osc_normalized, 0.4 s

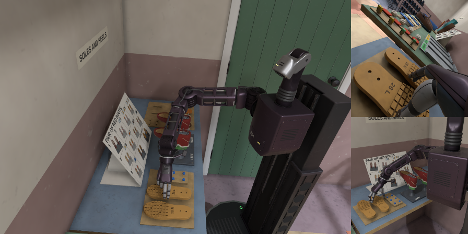R 504 19 819, 0 -1 -100, 26 96 -1, 81, tips 13 -9 104, 20 87 105, 5 88 105, -9 34 55, -18 34 49. Base. Camera 669 707 1676, -21 -80 -56, -98 21 6

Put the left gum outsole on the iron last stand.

[-0.003, -0.008, -0.157, 0.000, 0.000, 0.000, -1.00, 0.000, 0.000, 0.000, 0.000, 0.000, 0.000, 0.000, 0.000, 0.000, 0.000, 0.000, 0.000, 0.000, 0.000, 0.000, 0.000, 0.000, 0.000]
